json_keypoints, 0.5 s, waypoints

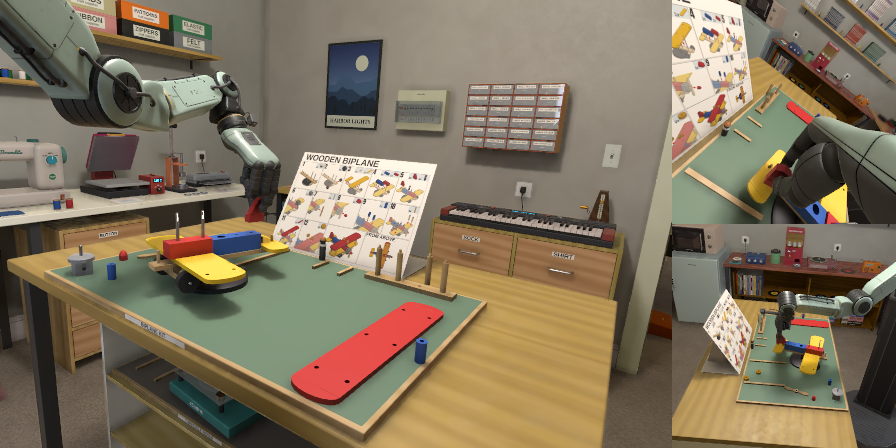R 519 -481 160, 7 3 -100, -86 -51 -7, 0, tips 19 45 148, 21 70 150, 8 54 76, -14 51 67. Base. Camera -401 -254 332, 89 -41 -22, -41 -91 5
{"arm": {"points": [511.2, -484.6, 279.8, 528.0, -476.3, 160.9, 510.8, -486.5, 159.4], "thumb": [19.3, 44.8, 148.0], "index": [21.5, 70.2, 149.5], "middle": [8.4, 53.9, 75.9], "ring": [-13.6, 51.4, 67.4]}, "base": [0.0, 0.0, 0.000]}

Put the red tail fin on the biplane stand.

{"arm": {"points": [489.6, -489.8, 269.5, 500.6, -500.7, 150.1, 481.2, -505.7, 150.4], "thumb": [21.2, 57.9, 143.5], "index": [23.5, 57.4, 144.9], "middle": [8.3, 53.0, 76.4], "ring": [-13.5, 50.5, 67.9]}, "base": [-0.1, 0.0, 0.000]}
